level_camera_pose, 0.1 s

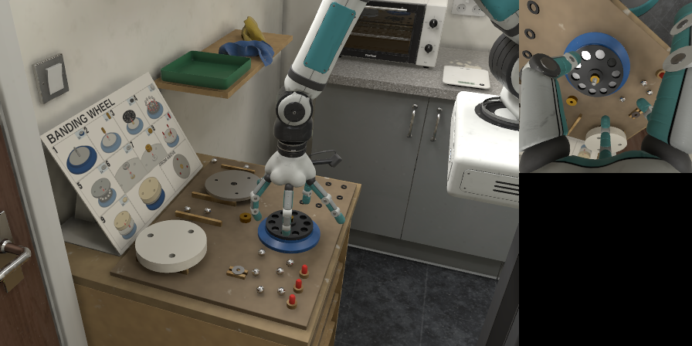R 73 623 895, 0 100 0, -66 0 -75, 117, tips 0 -68 147, 112 -36 130, 39 53 147, -39 53 147, -110 -36 132. Base. Camera 1562, 1 51 86, 100 -2 0
R518656474500600500434500425117t500500500i500500500m500500500r500500500l500500500 B500500500

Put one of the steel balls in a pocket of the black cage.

R514655462500600500431500428101t500507500m494492500r506493500l497499497
